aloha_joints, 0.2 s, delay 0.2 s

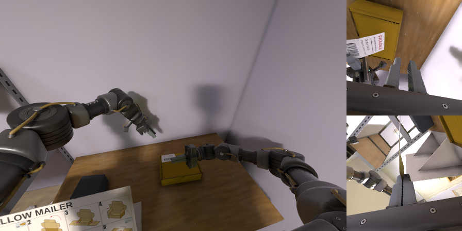R joints 46 48 -76 93 -12 49 -16, 482 -119 1025, -4 100 6, -44 3 -90, 0. L joints 96 1 -106 54 -55 33 58, 642 -42 1075, -5 -49 -87, 99 -11 0, 15. Torso joints 834. Base. Camera 140 -23 1548, 79 -22 -57, -26 -97 0
[1.682, 0.020, -1.845, 0.945, -0.967, 0.571, 1.007, 0.14, 0.811, 0.831, -1.327, 1.621, -0.210, 0.850, -0.278, 0.00, 0.834, 0.000, 0.000, 0.000]

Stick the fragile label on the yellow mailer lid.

[1.682, 0.019, -1.845, 0.944, -0.967, 0.571, 1.006, 0.14, 0.835, 0.945, -1.343, 1.466, -0.255, 1.125, -0.320, 0.00, 0.834, 0.000, 0.000, 0.000]
